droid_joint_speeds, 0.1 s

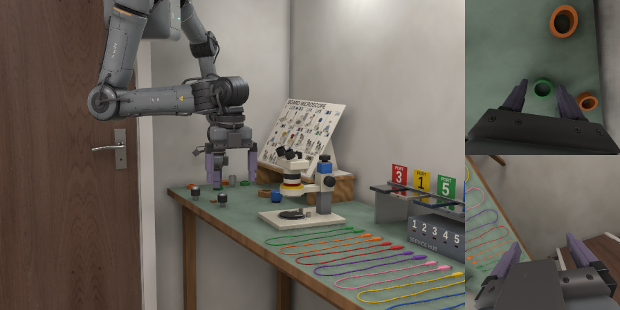R joints -22 -3 20 122 21 -101 35, 269 -380 248, 0 0 -100, -96 -27 0, 94. L joints 32 64 -117 64 -7 4 98, 170 583 25, 0 -1 -100, 5 100 -1, 59. Torso joints 703. Base. Camera 331 -1773 528, -4 99 -16, 100 4 0

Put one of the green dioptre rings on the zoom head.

[0.00, 0.00, 0.00, 0.00, 0.00, 0.00, 0.00, 0.00, -0.07, -0.09, 0.02, -0.12, 0.03, 0.03, 0.02, 0.38, 0.001, 0.000, 0.000, 0.00]
